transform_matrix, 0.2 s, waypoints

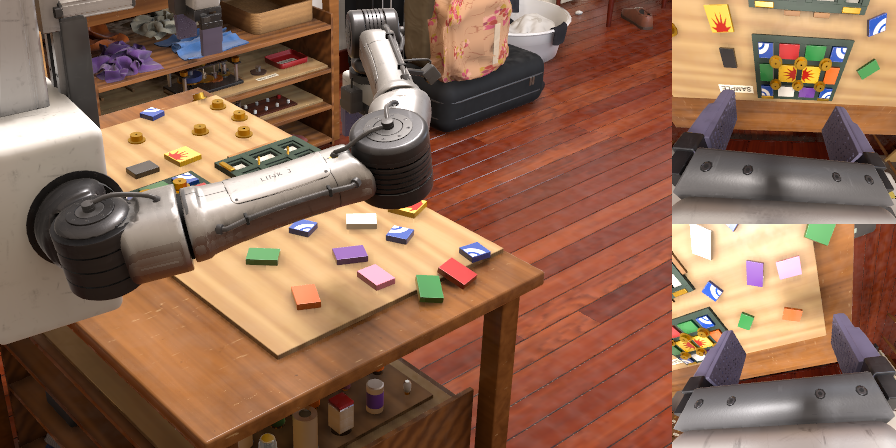R 554 -47 270, 0 0 -100, 0 -100 0, 94. L 460 379 324, 0 0 -100, 0 -100 0, 94. Base. Camera -306 -1341 991, 45 74 -49, 85 -53 -1
right matrix: 1.000 -0.001 0.001 0.554 -0.001 -1.000 0.000 -0.047 0.001 0.000 -1.000 0.270; gripper: 0.094
left matrix: 1.000 0.000 0.000 0.460 0.000 -1.000 0.000 0.379 0.000 0.000 -1.000 0.324; gripper: 0.094
base: 0.000 0.000 0.000

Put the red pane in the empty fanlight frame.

right matrix: 1.000 0.000 0.000 0.554 0.000 -1.000 0.000 -0.047 0.000 0.000 -1.000 0.271
base: 0.000 0.002 -0.099
